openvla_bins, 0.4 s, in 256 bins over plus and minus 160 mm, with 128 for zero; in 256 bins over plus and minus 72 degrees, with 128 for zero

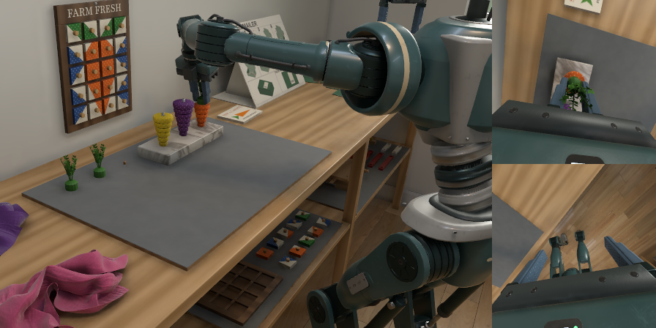R 425 -375 1405, -6 91 42, 91 -12 40, 110. L -127 -190 1433, 7 78 62, 86 26 -43, 26. Base. Camera 1366, 6 -91 -42

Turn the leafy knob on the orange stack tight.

128 128 128 128 128 128 255 127 127 129 123 199 161 0 128 128 128
